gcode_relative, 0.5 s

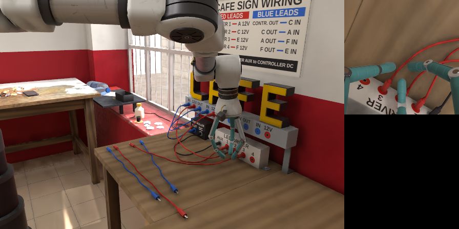R 667 -254 39, 11 0 -99, -1 100 0, 24, tips 0 -18 200, 16 9 200, -16 9 200. Base. Camera 54 -809 433, 54 78 -30, 82 -57 0

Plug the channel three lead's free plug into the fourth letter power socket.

G91 G1 X-74.3 Y66.7 Z30.1 A-2.1 B2.4 C24.0 S23.5
